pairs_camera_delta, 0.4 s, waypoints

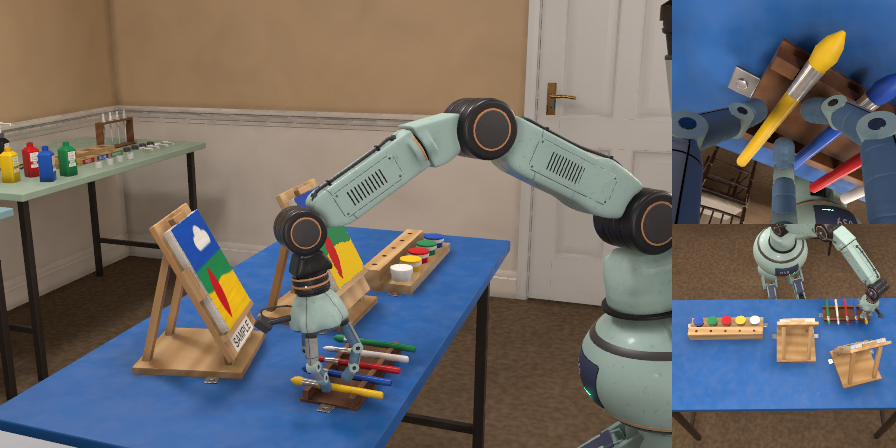R -8 251 1299, 20 96 18, 37 -25 90, 30, tips 0 -23 147, 20 11 146, -20 12 147. Base. Camera 608, -1 -97 -25

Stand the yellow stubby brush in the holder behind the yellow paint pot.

position x=+0 y=+7 z=+3 rotation rx=+0.0 ry=+0.1 rz=+0.2 grip=-2 thumb thumb_x=+0 thumb_y=+3 thumb_z=+0 index index_x=-2 index_y=-1 index_z=+0 middle middle_x=+3 middle_y=-1 middle_z=+0 | base forward=+0 left=+1 turn_left=+0.0
